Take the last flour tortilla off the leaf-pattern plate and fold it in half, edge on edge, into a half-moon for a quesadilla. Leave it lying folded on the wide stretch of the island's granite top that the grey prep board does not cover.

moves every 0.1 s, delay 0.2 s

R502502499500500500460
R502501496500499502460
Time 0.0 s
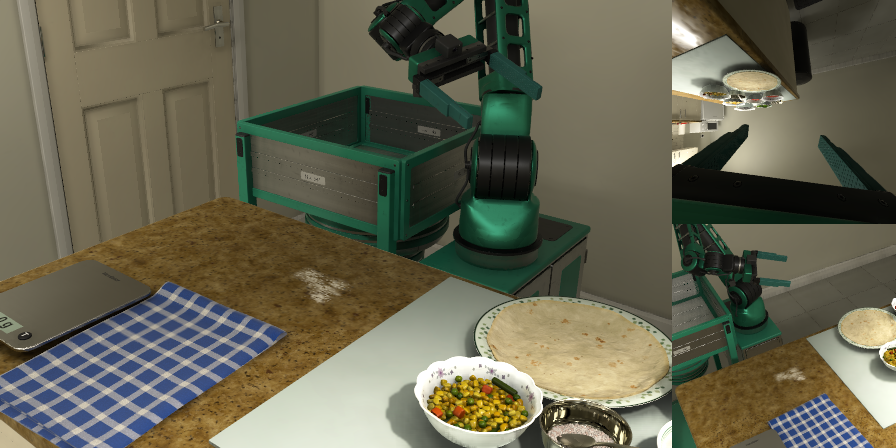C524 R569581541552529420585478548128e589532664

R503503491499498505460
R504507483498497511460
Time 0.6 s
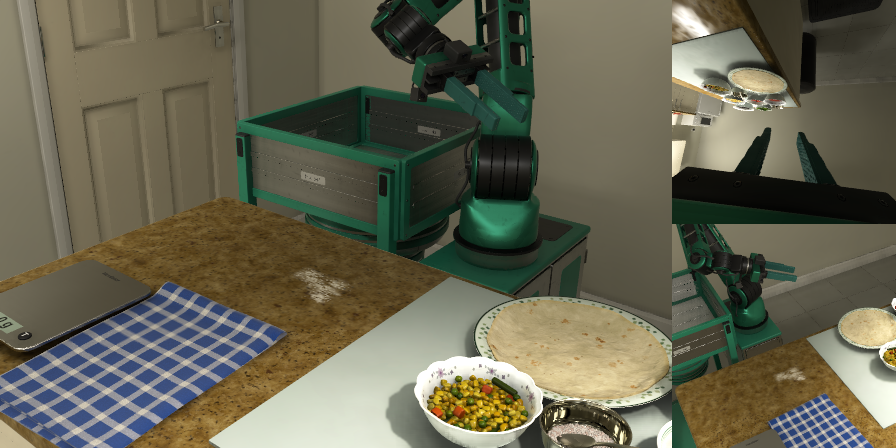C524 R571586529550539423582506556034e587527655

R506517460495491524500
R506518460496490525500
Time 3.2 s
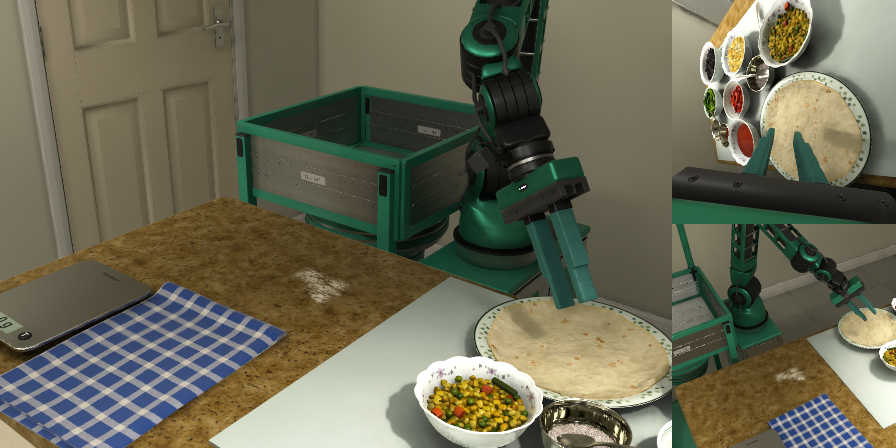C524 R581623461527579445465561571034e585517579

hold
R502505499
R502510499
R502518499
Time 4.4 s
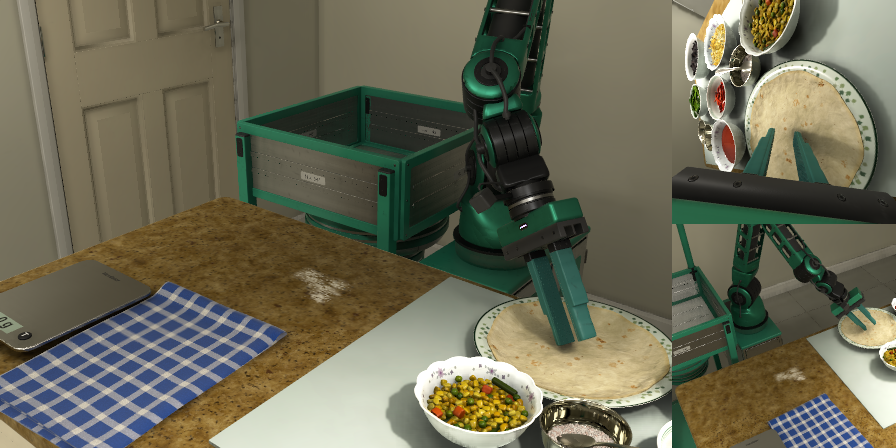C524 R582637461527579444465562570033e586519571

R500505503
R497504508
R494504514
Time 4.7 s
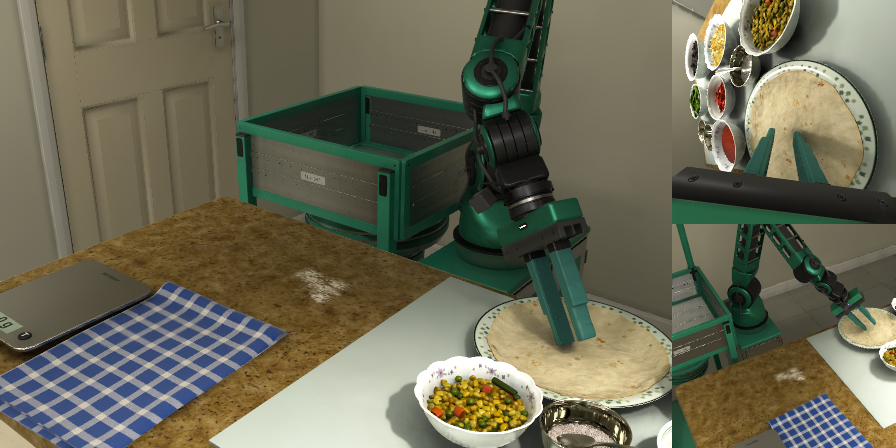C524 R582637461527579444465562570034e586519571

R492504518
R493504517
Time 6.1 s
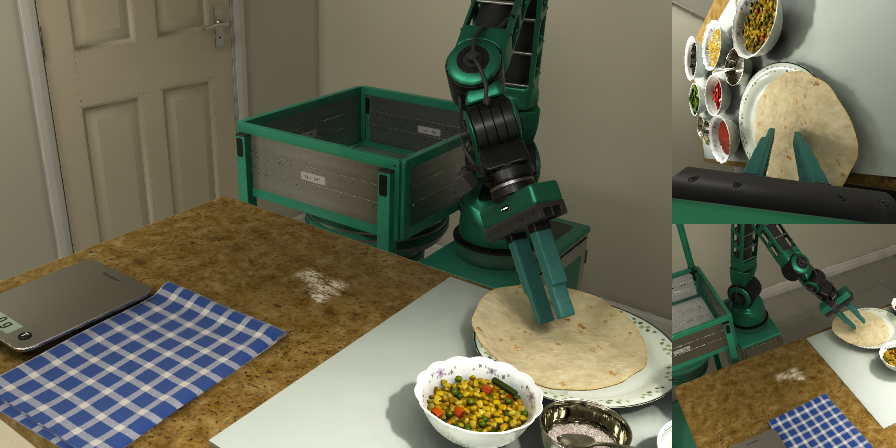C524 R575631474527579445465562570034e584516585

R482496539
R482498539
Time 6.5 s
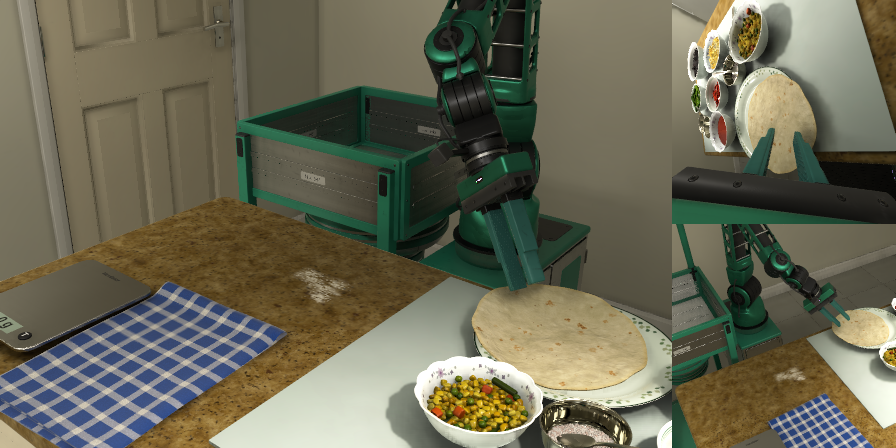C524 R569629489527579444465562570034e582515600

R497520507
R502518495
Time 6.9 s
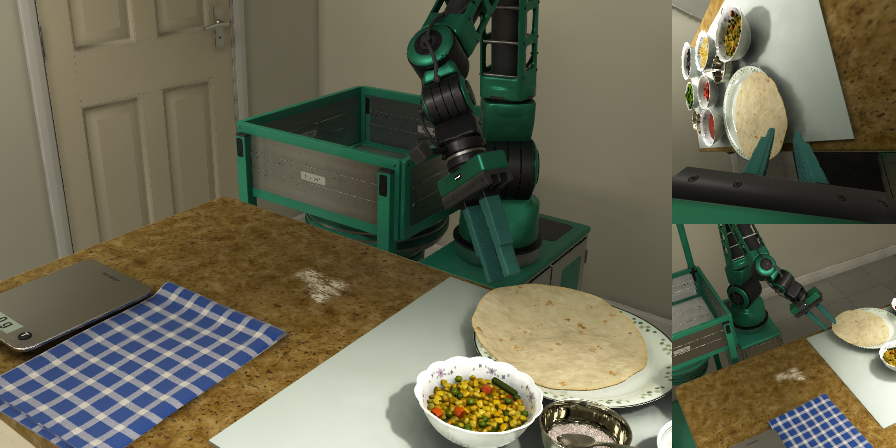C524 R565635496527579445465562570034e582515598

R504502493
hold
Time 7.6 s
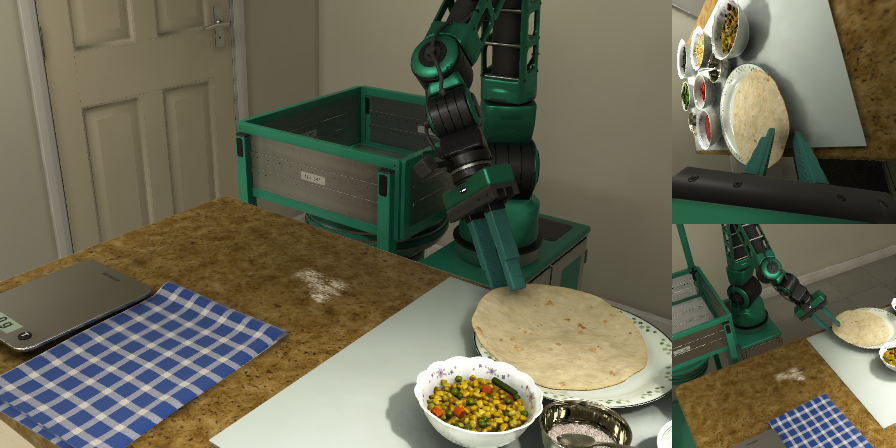C524 R567637493527579445465562570034e582515595

hold
R501501499500500500497
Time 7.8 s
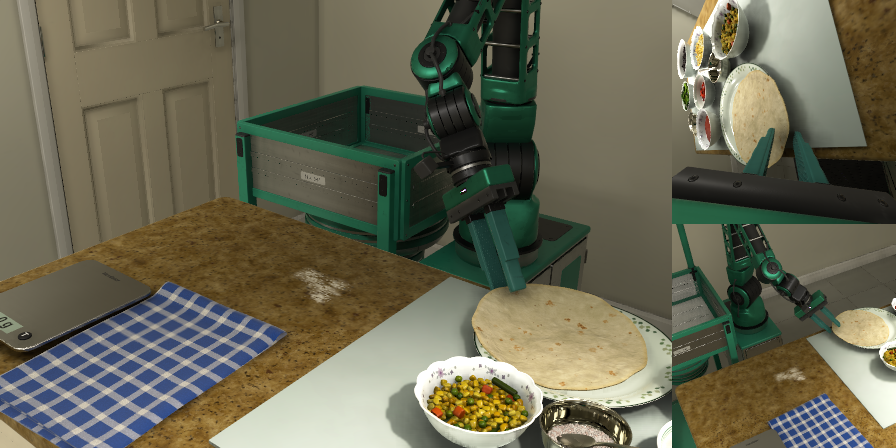C524 R567637493527579445465562570031e582515595

hold
R501501499501500500497
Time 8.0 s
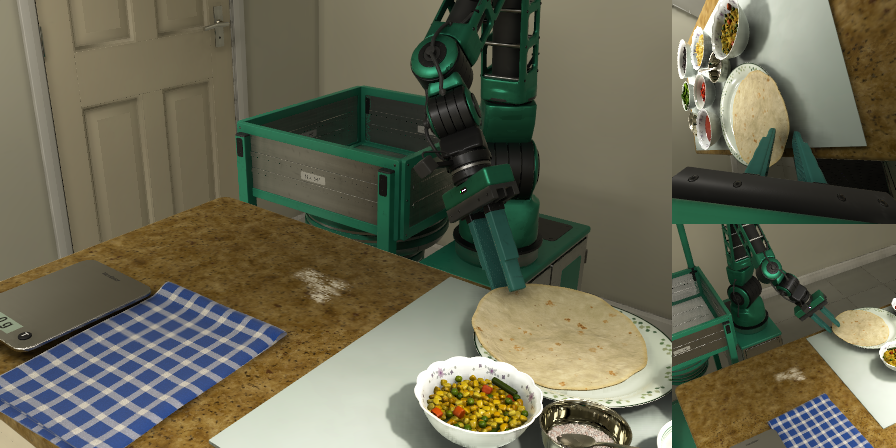C524 R567637492527579445465562570028e582515595

hold
R501502499500500500497
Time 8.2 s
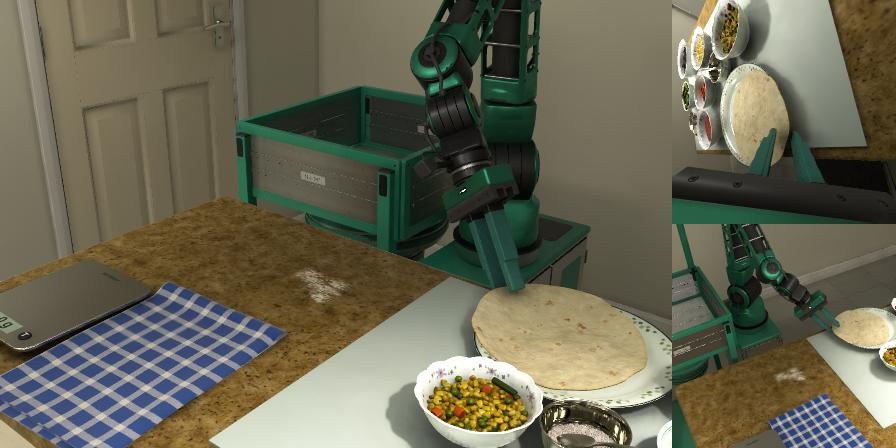C524 R567637492527579445465561571025e582515595

hold
R501501499500501500497
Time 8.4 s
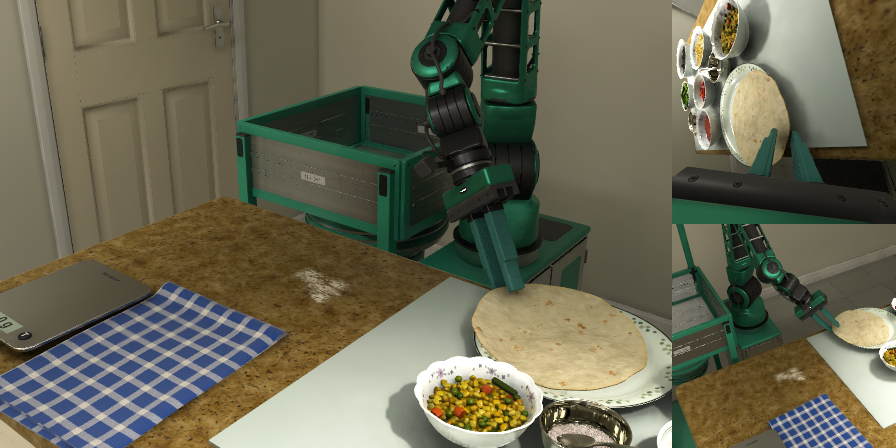C524 R567637492527579445465562570022e582515594

hold
R501501499500500500497
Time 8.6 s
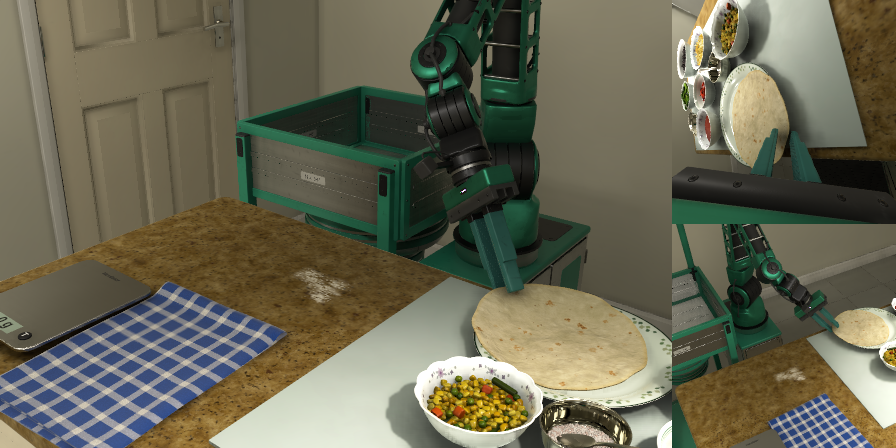C524 R567637492527579445465562571019e582515595

hold
R500501499500500500497
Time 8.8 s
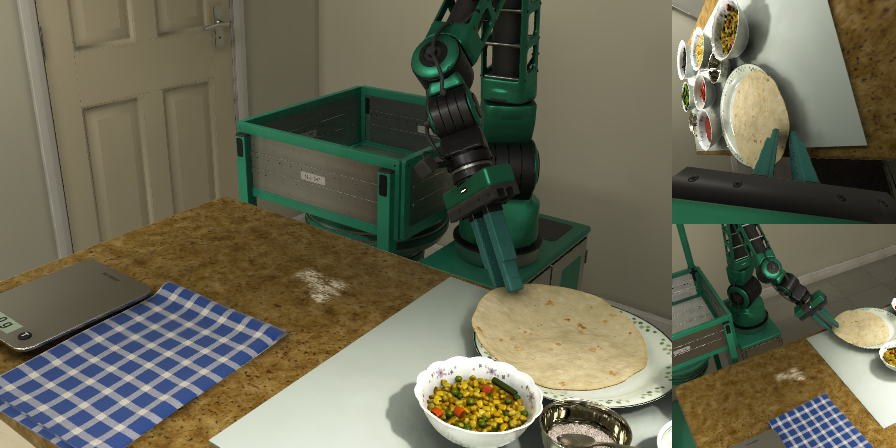C524 R567637492527579445465562571016e582515595

hold
R501501499500500500497
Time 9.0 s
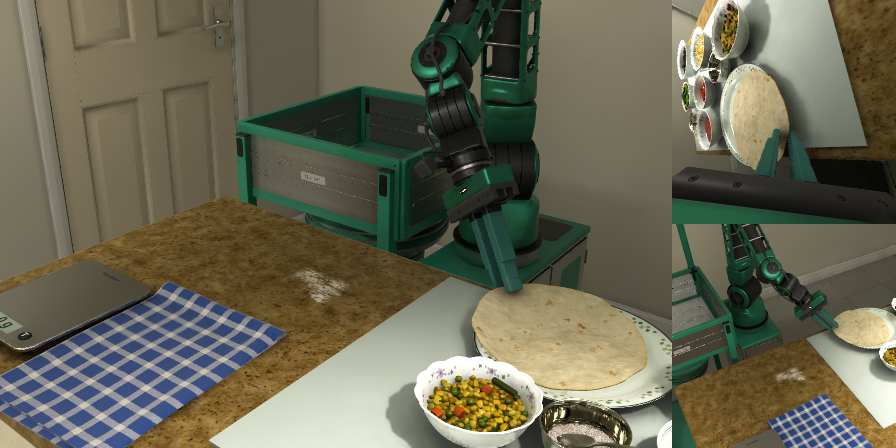C524 R567637492527579445465562570013e582515595

hold
R501502499501500500497
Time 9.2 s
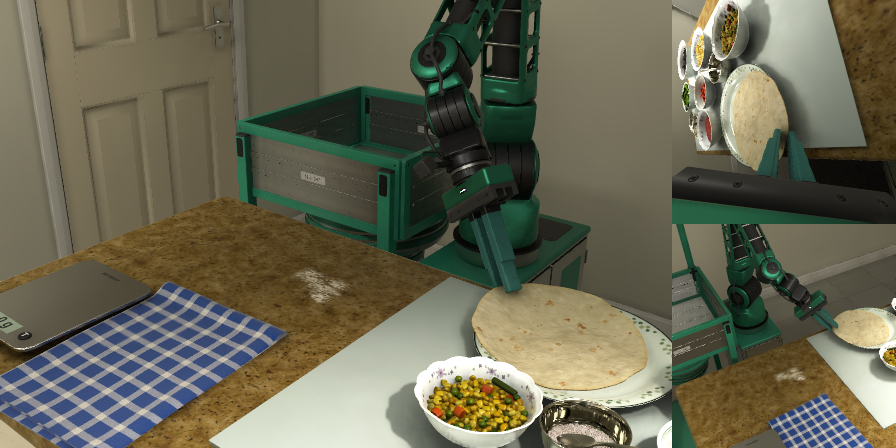C524 R567637492527579444465562570010e582515595

hold
R501501499500500500497
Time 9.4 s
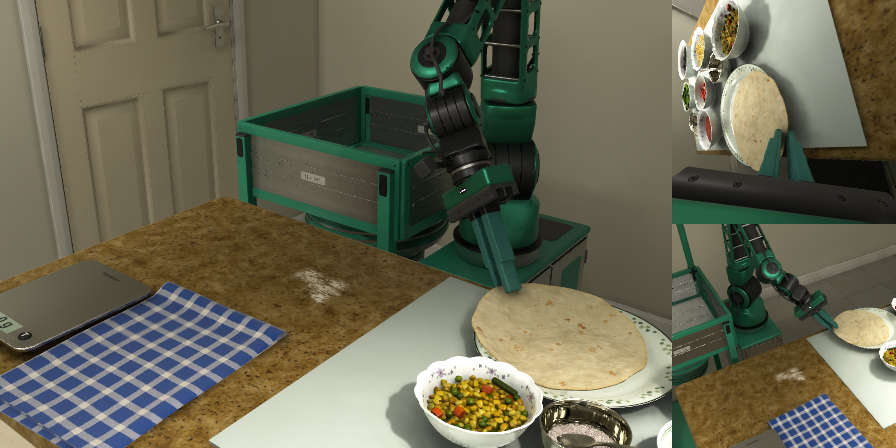C524 R567637492527579445465562571005e582515595

R501501500
hold
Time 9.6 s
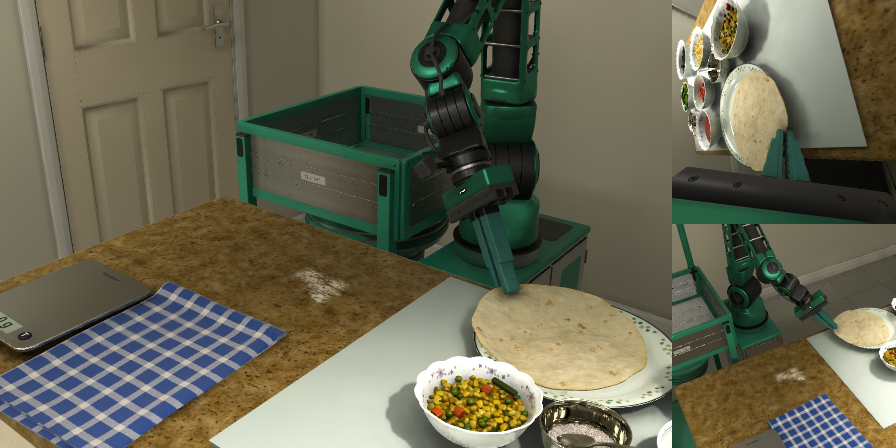C524 R567637492527579445465562570002e582515594

hold
hold
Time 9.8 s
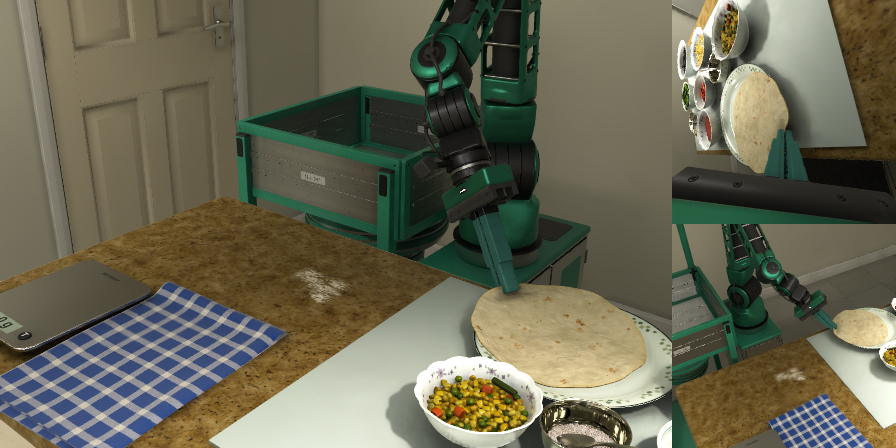C524 R567637493527579445465562570002e582515595

R501501499500500500506
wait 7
R501501498
hold
hold
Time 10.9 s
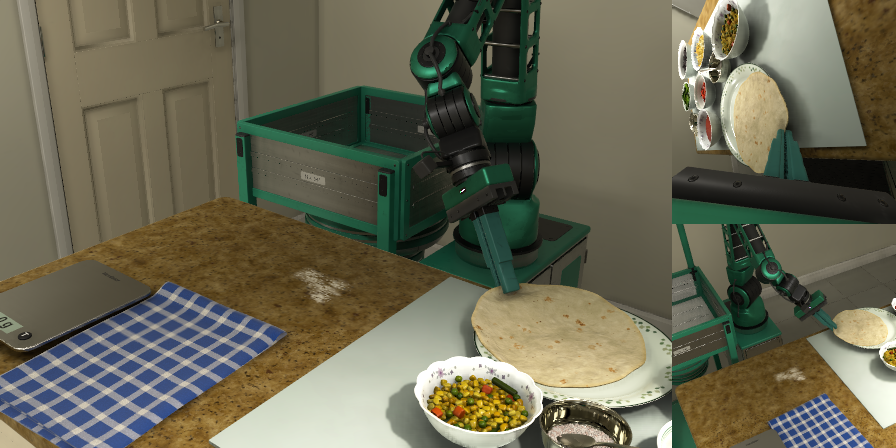C524 R567637492527579444465562570002e582515595

hold
R498496501502498502500
R495489502504495503500
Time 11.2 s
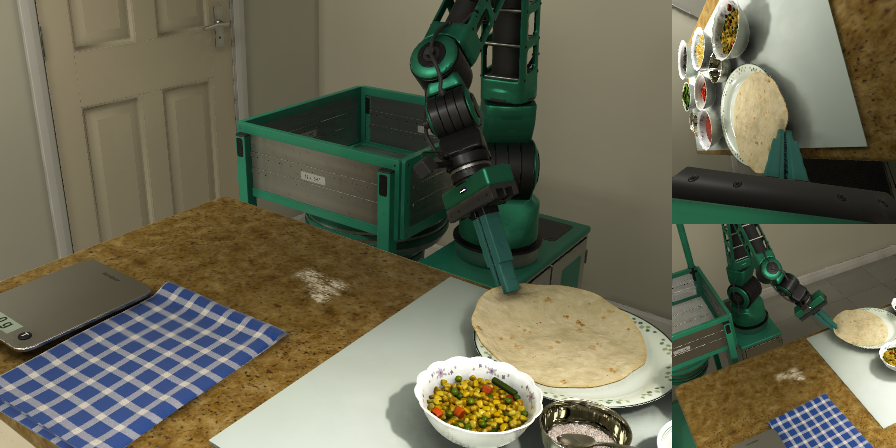C524 R567637492527579445465562570002e582515594

R489477505508491506500
R483467507511487509500
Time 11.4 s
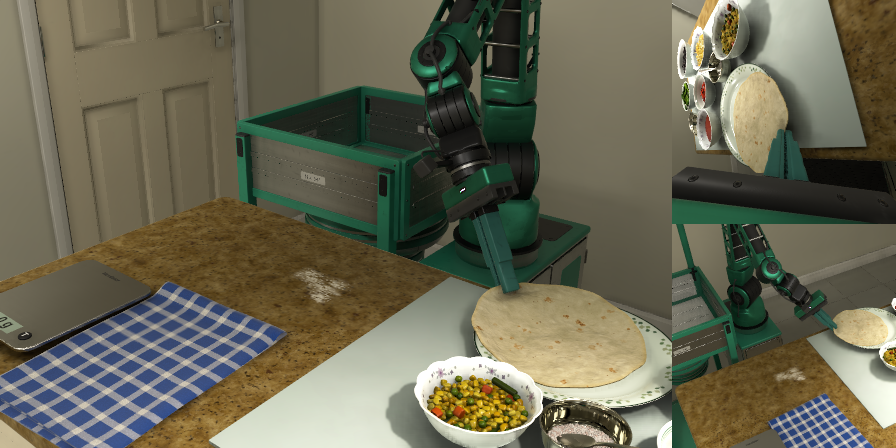C524 R565634493527580447461559571002e582515596

R479456510513484511500
R476452512515482512500
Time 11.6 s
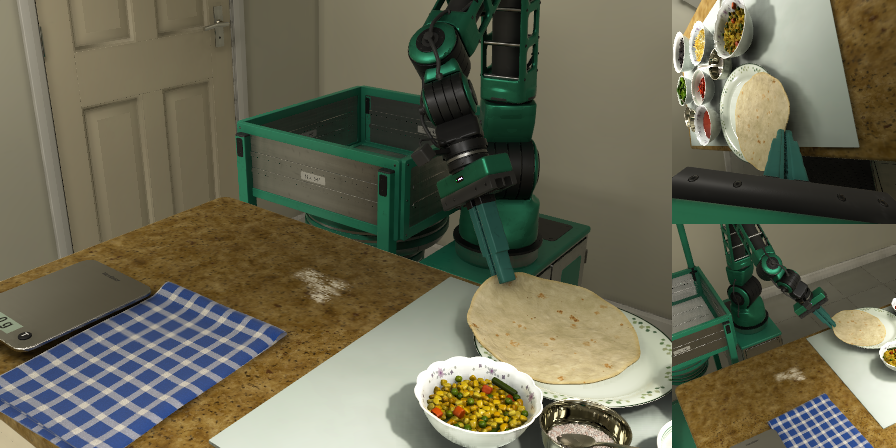C524 R562627495526586456451551571002e582515599

R472452514516480514500
R468458515516479515500
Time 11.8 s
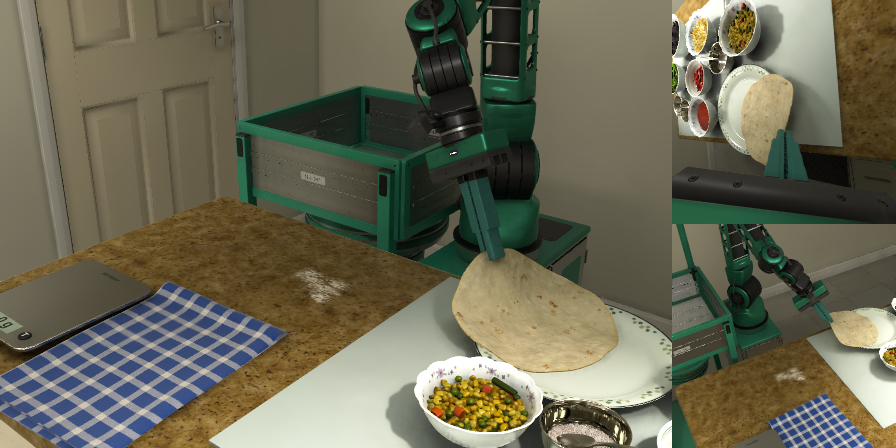C524 R556616497523592468438539568002e582515600

R467470515513481515500
R466479516511482516500
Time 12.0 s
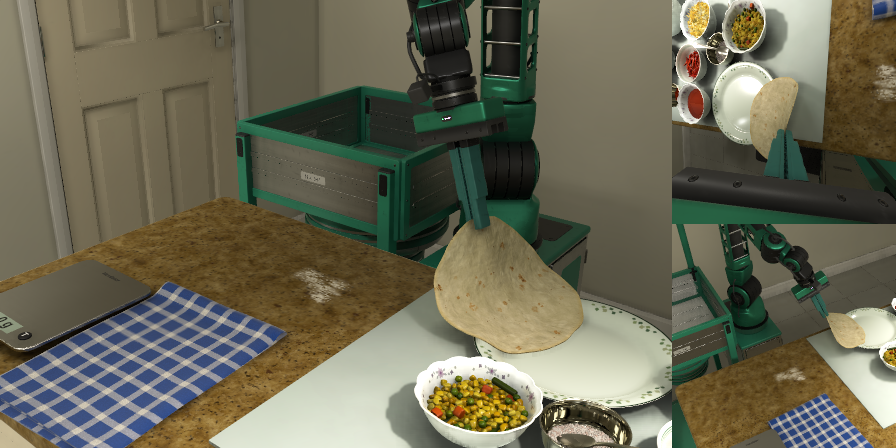C524 R549606500517597482424524561002e582515598

R467488516509483515500
R468495515508484515500
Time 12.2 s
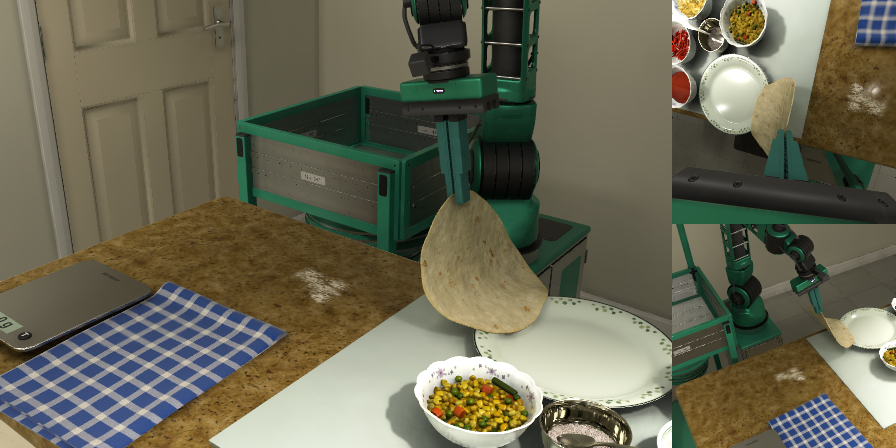C524 R543602503510599489417514554002e583515597

R467499515507484515500
R463501517507483517500
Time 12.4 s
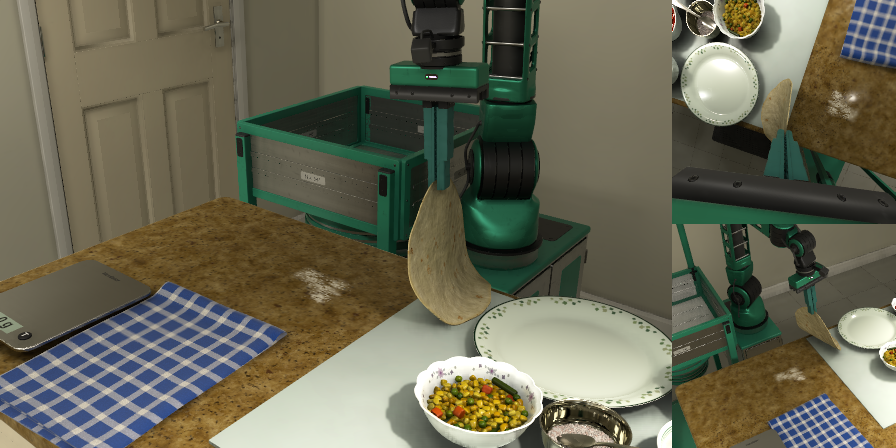C524 R534600507498600496409500541002e583515597

R455502519507482520500
R448505519508482521500
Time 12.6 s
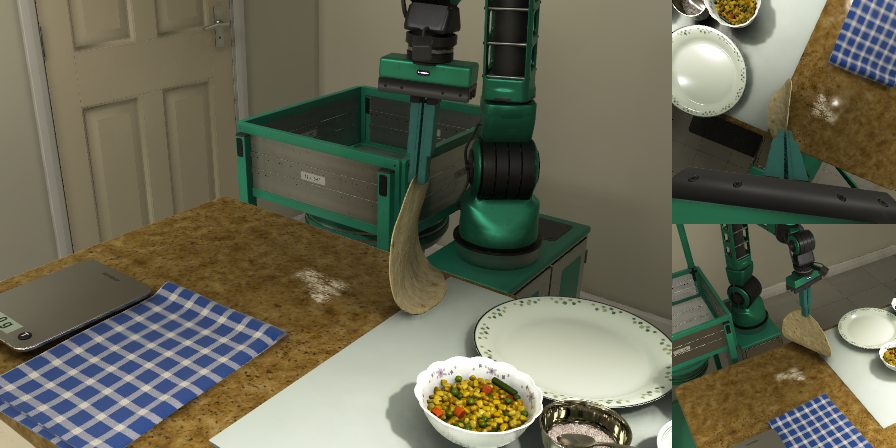C524 R529599510491600499406492532002e584515596

R444507516507484520500
R442511510505488517500
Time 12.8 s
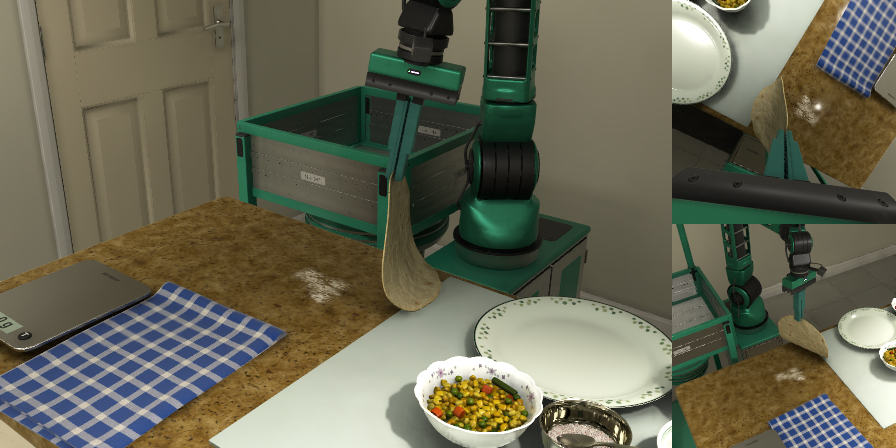C524 R516600515474596501405474515002e584515596

R442514506503493514500
R448519502501496511500
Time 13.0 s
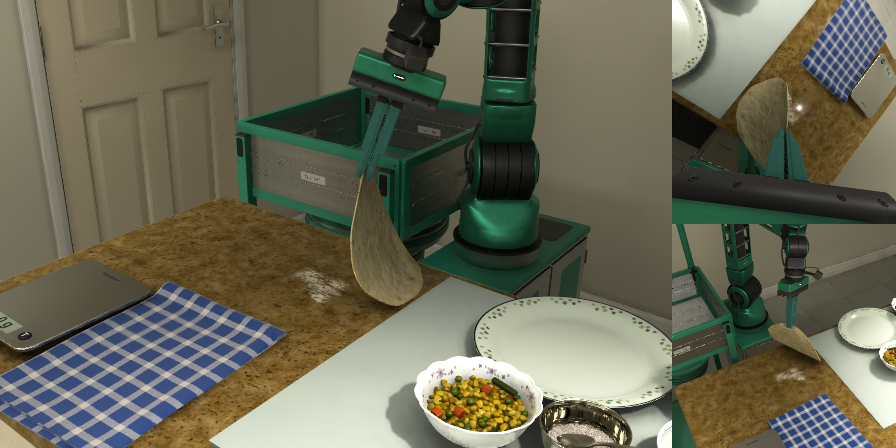C524 R504602517462593501408462505002e584515594

R453523501501497509500e488502489
R460527500500498506500
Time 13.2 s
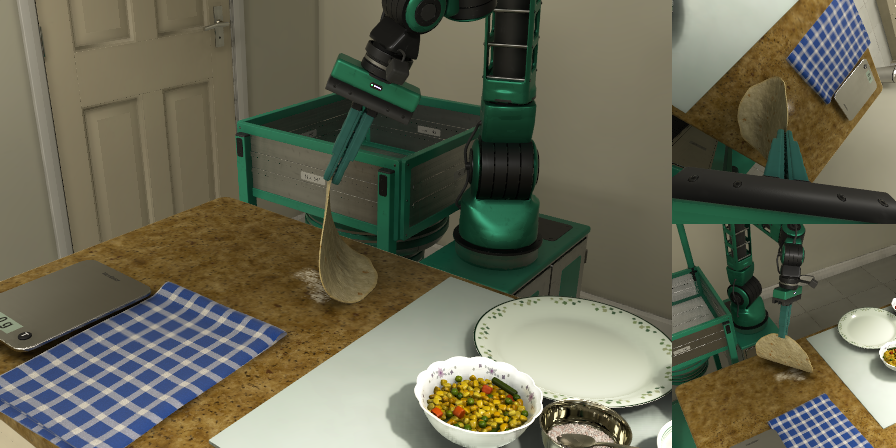C524 R492605518455589501411455503002e582515590

R461533501500499504500
R472529500
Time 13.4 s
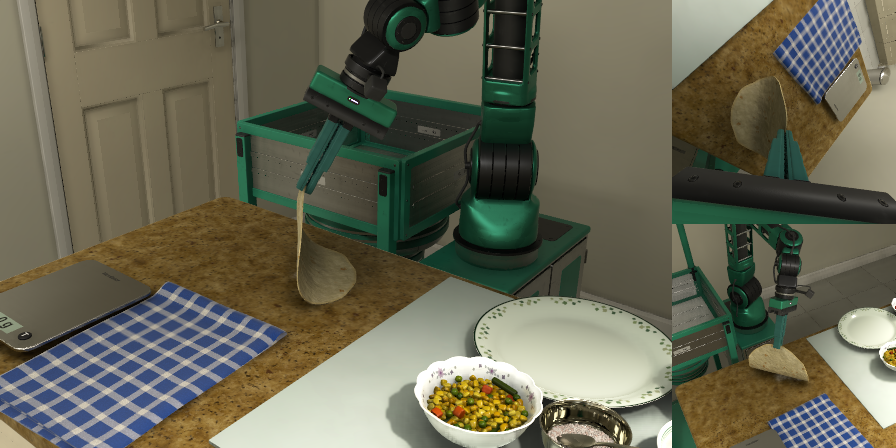C524 R484610518451587501413451501002e580516586

R484517500
R492509500500500501500
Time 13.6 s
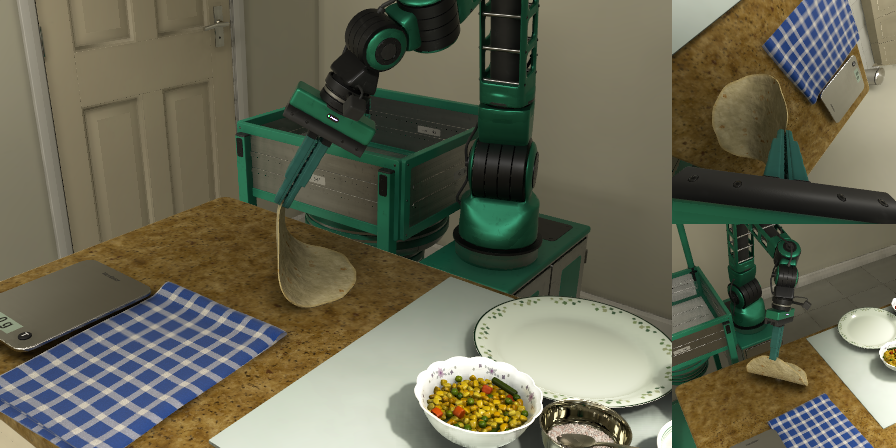C524 R478617518451587501413451501002e577517582

hold
R501502499
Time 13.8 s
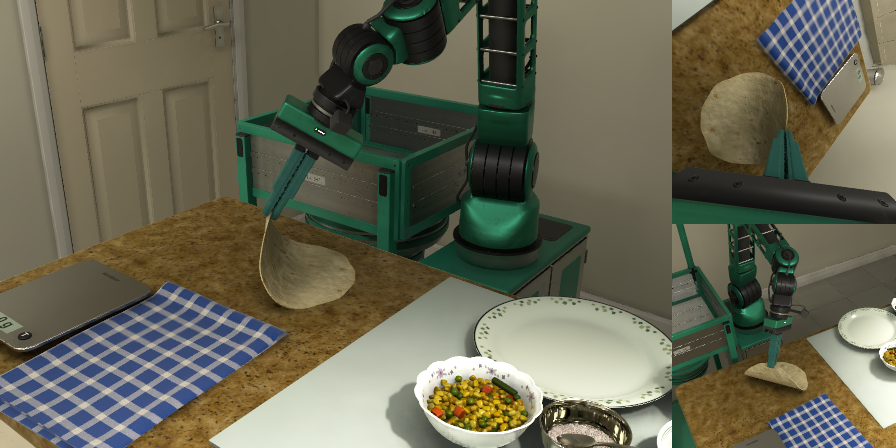C524 R476618518450587501413450501002e576517581

hold
hold
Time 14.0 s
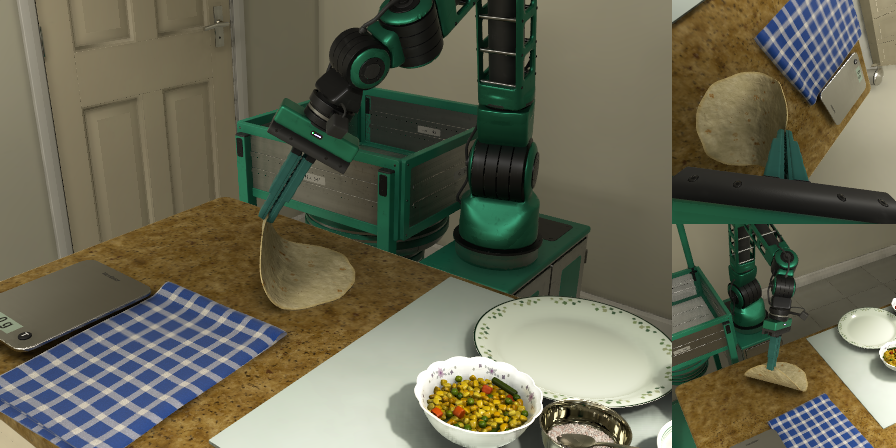C524 R475619518450587501413450501002e576517581

hold
hold
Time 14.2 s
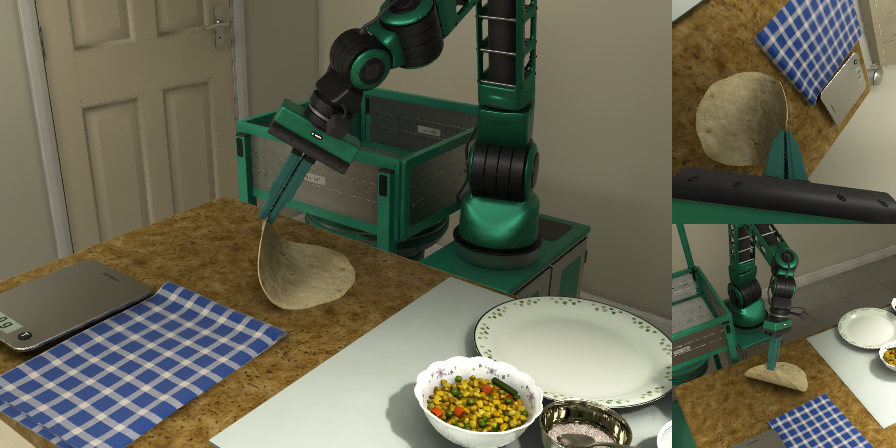C524 R475619518450587501413450501002e576517581

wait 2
R504502499500500501500
R510504499500500502500
R519507499500500504500
R526511498500500505500
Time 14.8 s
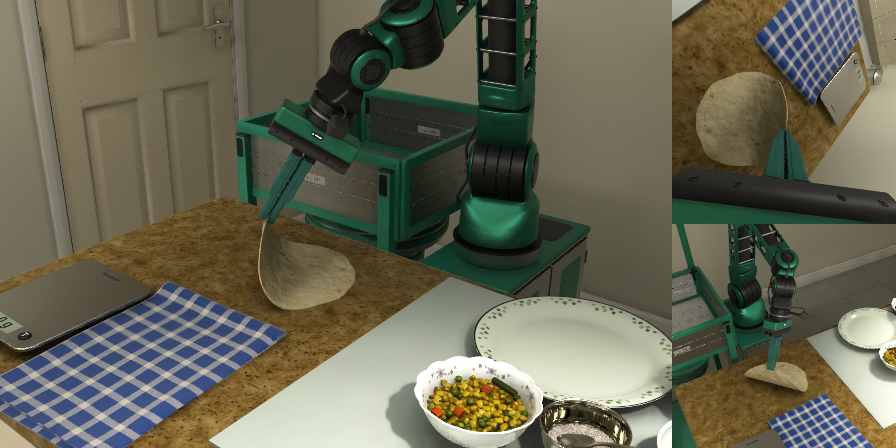C524 R476619518449586501414449501002e577517582

R534515499501500507500
R538517499501500508500
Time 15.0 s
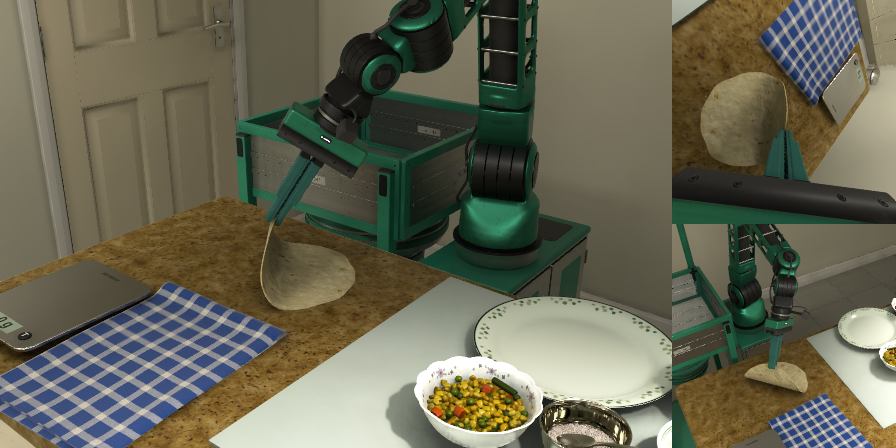C524 R482621518446584500416446501002e579517583

R537516498501500507500
R531516498501500506500
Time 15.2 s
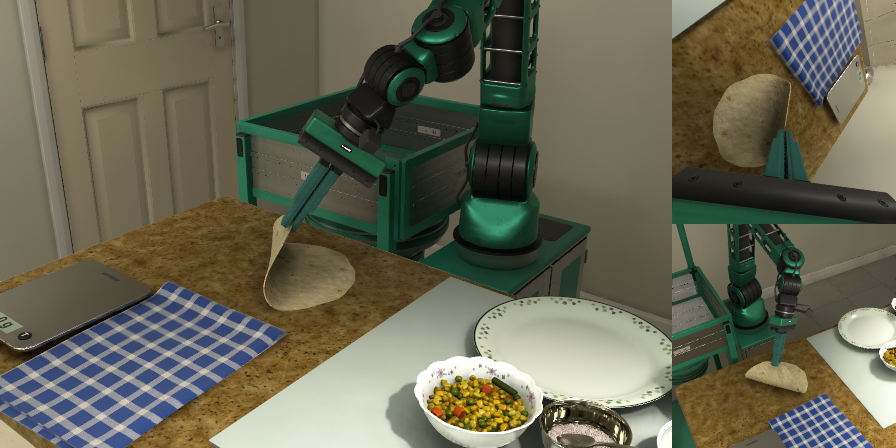C524 R488624518442581500419442501002e581516584

R527517499501500505500
R524517499500500505500
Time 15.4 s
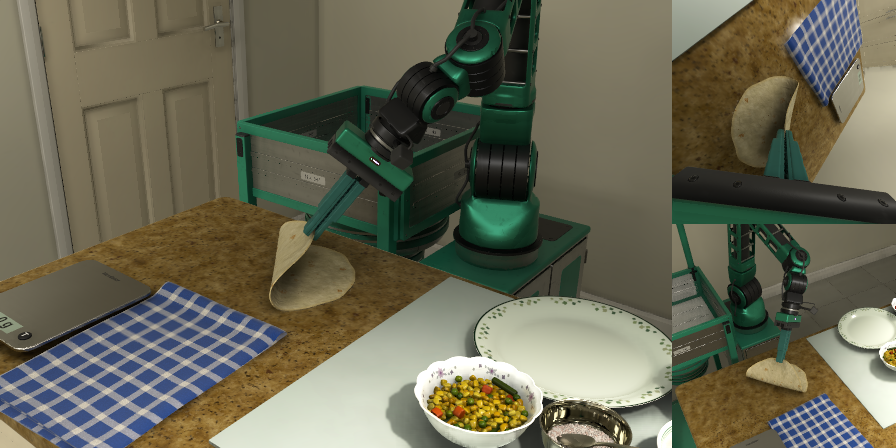C524 R495627518438578501422438501002e582516583

R522516498500500504500
R522517498500500504500
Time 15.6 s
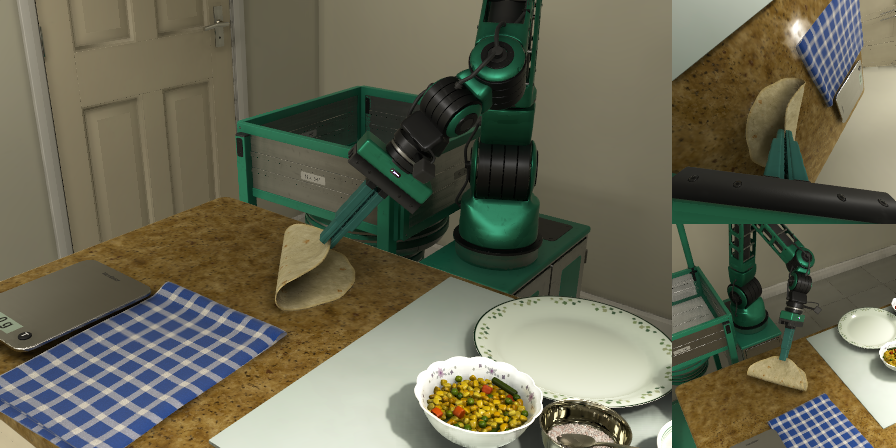C524 R502631518434575500425434501002e583517581

R520517499501500504500
R520517499501500504500
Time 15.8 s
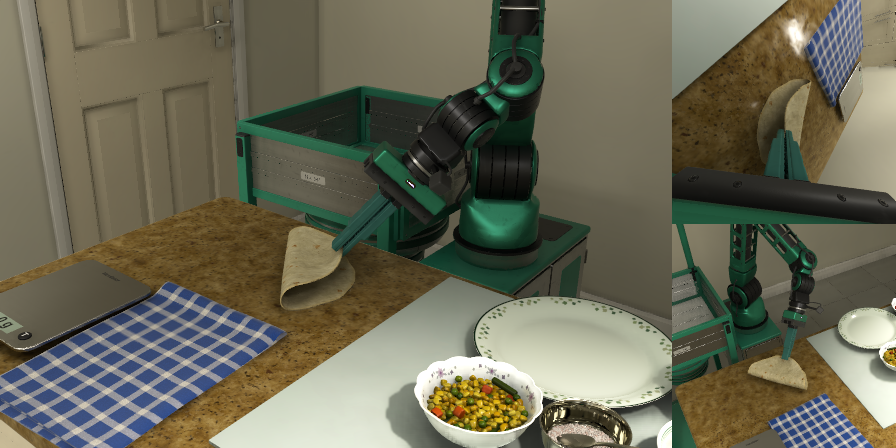C524 R505634518432573500427432501002e584517578

R515513499500501503500
R510508499500501502500
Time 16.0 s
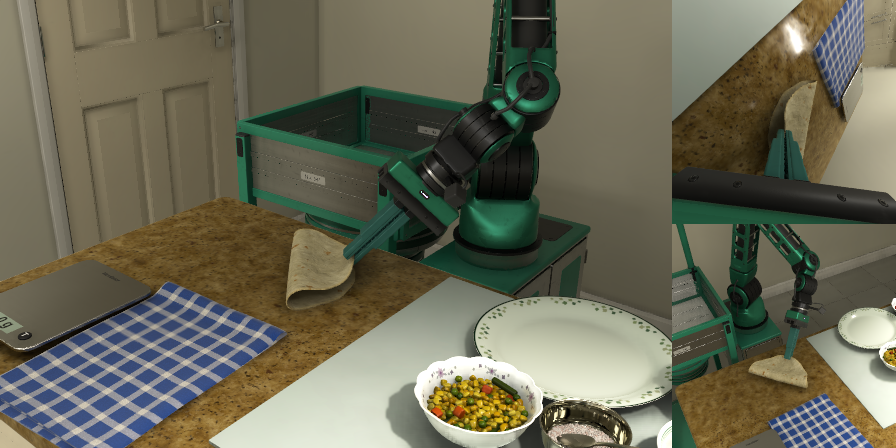C524 R510637518430571500429430501002e586518574

R506505499
hold
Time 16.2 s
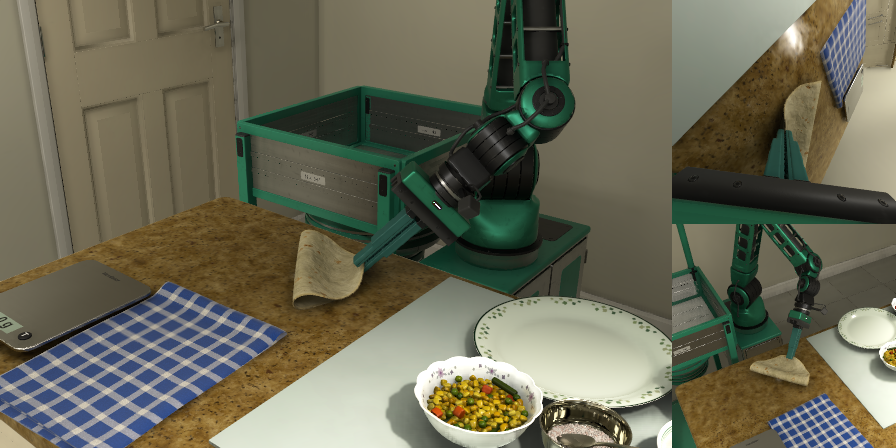C524 R512640518428570501430428501002e586519572

hold
hold
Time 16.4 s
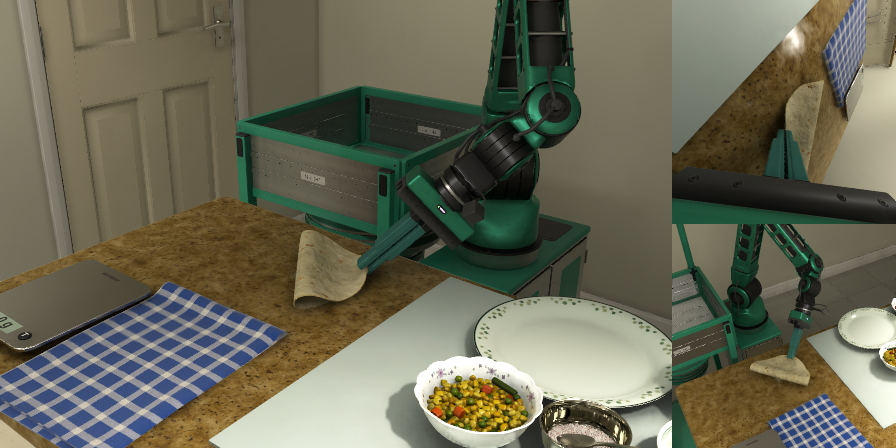C524 R513640518428569501431428501002e586519571

R500501499500500500511
hold
hold
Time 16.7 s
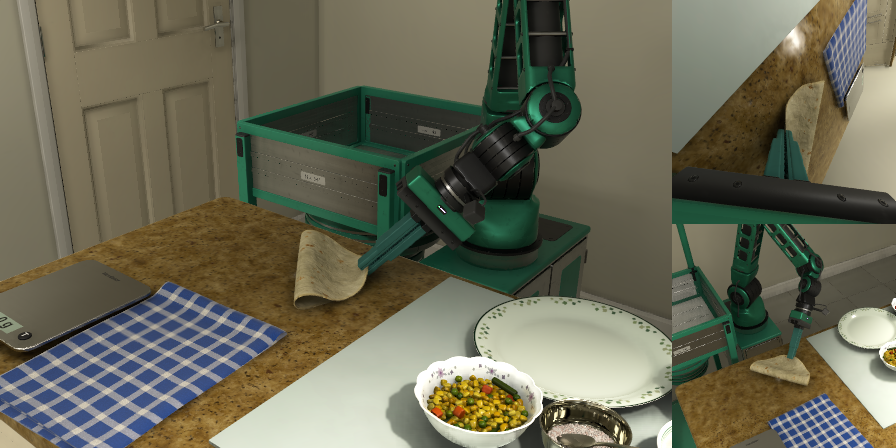C524 R513640518428570501430428501002e586519572

hold
hold
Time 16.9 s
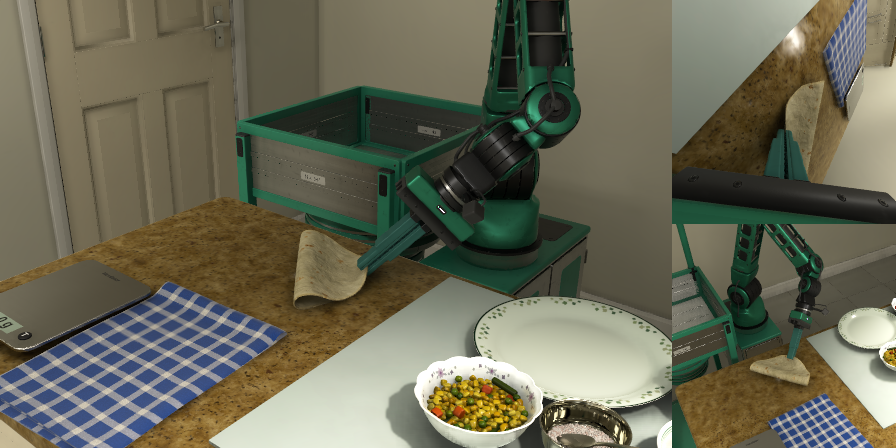C524 R513640518428570501430428501013e586519572

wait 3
R506500499
R511499499
R512495499500500499500
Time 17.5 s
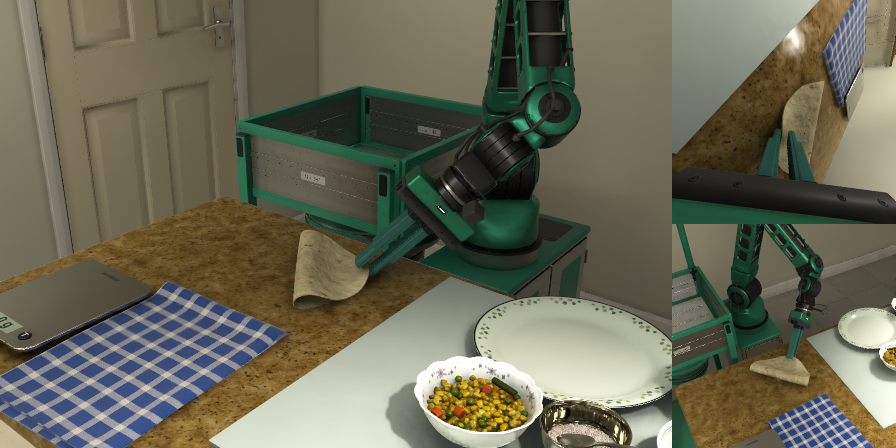C524 R513640518428570501430428501013e587519572

R509489499500500498500
R500481499500500495500
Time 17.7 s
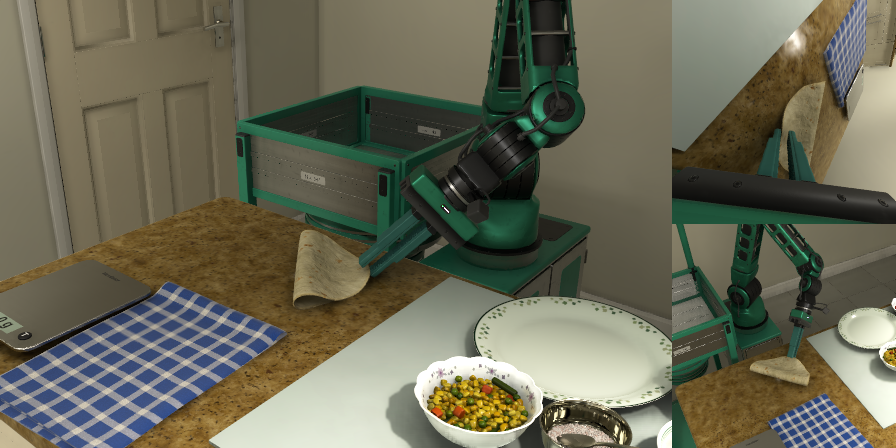C524 R516640518428570501430428501013e587519573

R489475499500500492500
R477478500500500492500
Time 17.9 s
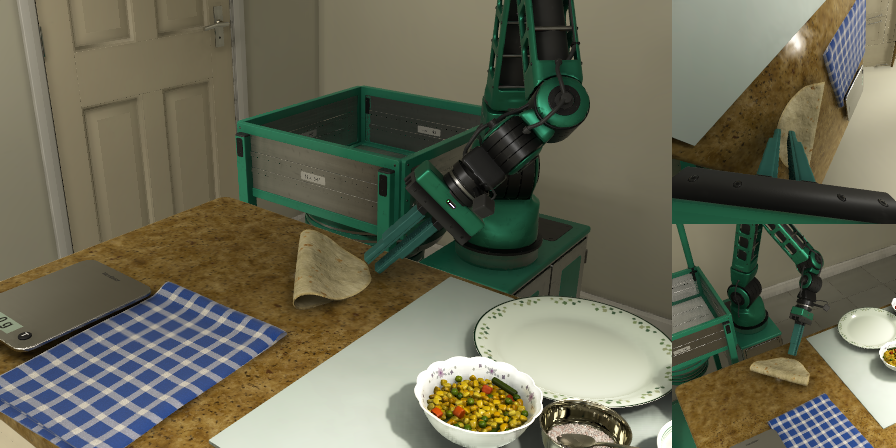C524 R517637518430571501429430501013e587517578

R472485500500500493500
R477492500500500495500
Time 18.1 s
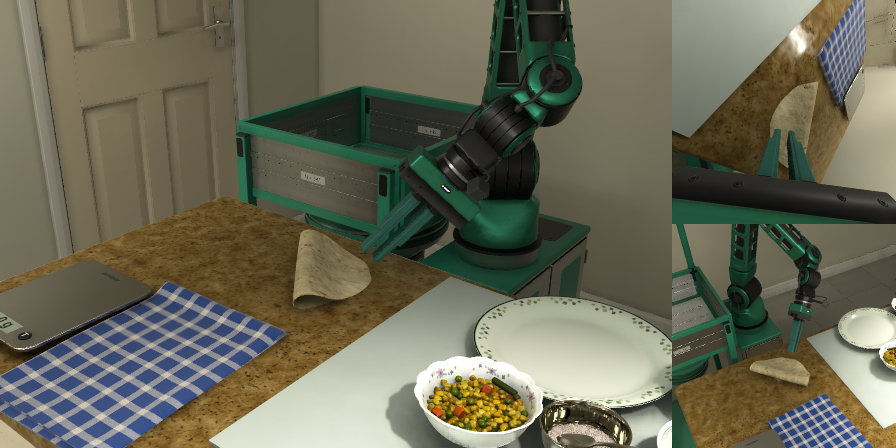C524 R514631518435576501424435501013e586516584

R485495500
R493498499500500499500
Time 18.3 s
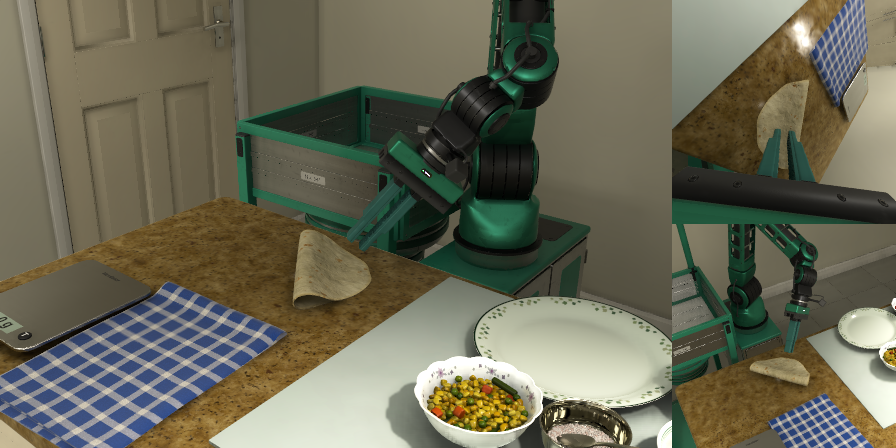C524 R507628518439579501421439501013e584516586

hold
hold
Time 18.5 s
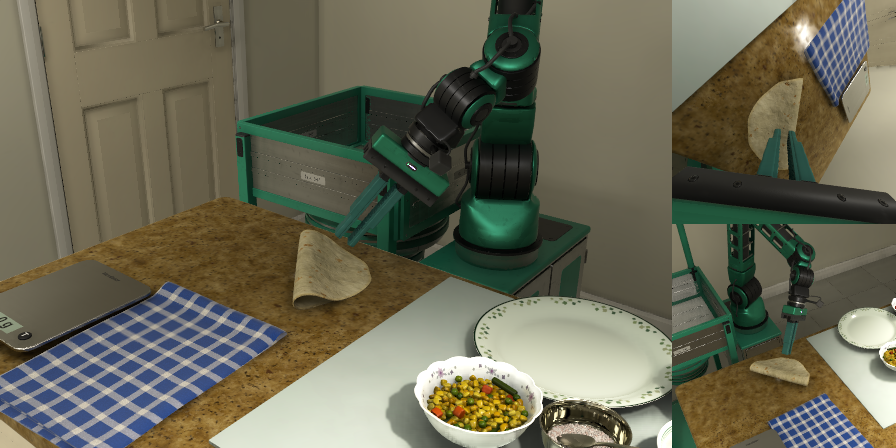C524 R504627518440580501420440501013e584516586

hold
hold
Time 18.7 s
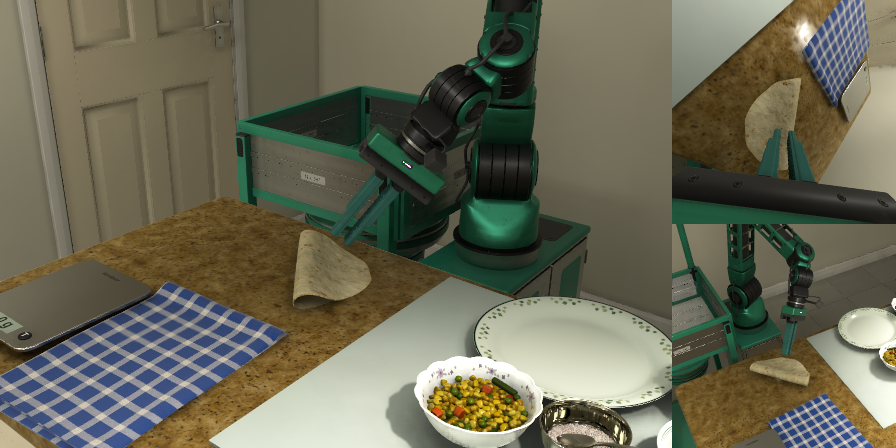C524 R504627518440580501420440501013e584516586

R501501499498502500540
R499502499496506500540
